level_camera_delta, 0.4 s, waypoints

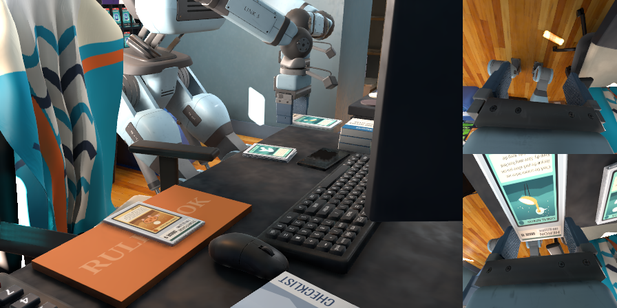R 153 283 1114, 0 100 0, -53 0 -85, 79. L 187 248 1354, 0 100 0, -53 0 -85, 94. Camera 341, 0 33 94, 100 -1 0

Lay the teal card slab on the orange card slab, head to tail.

R500474500500500500490 L500500500
